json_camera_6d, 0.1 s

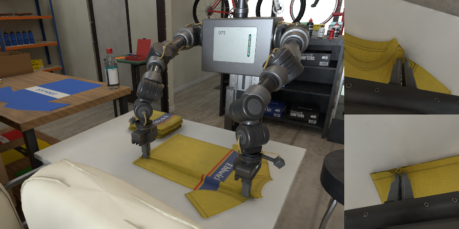R -107 170 1051, 3 93 37, 57 -32 75, 4. L 241 254 812, 3 93 37, -58 31 -75, 4. Base. Camera 560, -3 -93 -37
{"right": {"position": [-0.107, 0.170, 1.051], "rotation": [-0.819, -0.188, 0.542, 0.573, -0.323, 0.753], "gripper": 0.004}, "left": {"position": [0.241, 0.254, 0.812], "rotation": [0.814, 0.193, -0.548, -0.580, 0.314, -0.752], "gripper": 0.004}, "base": [0.000, 0.000, 0.000]}

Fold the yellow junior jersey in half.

{"right": {"position": [-0.109, 0.161, 1.047], "rotation": [-0.819, -0.188, 0.542, 0.573, -0.324, 0.753], "gripper": 0.005}, "left": {"position": [0.241, 0.244, 0.808], "rotation": [0.815, 0.193, -0.547, -0.579, 0.315, -0.752], "gripper": 0.002}, "base": [0.000, 0.000, 0.000]}
